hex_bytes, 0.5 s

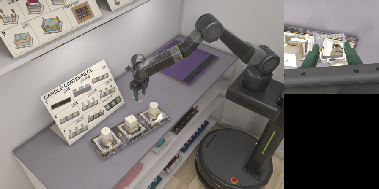R -18 966 1024, 1 100 0, 63 -1 78, 53. Base. Camera 1107, 0 68 73, 100 1 0

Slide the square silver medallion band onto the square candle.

60C2AA7A37FD801AA69A0800800800
